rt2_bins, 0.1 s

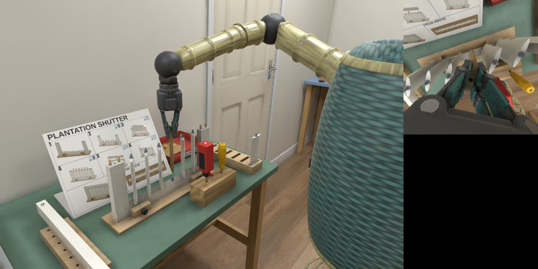R 683 -41 254, 0 0 -100, -71 -71 0, 11. Base. Camera 113 673 623, 48 -78 -39, -85 -53 0

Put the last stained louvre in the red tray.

0 128 128 147 128 128 128 255 128 128 128
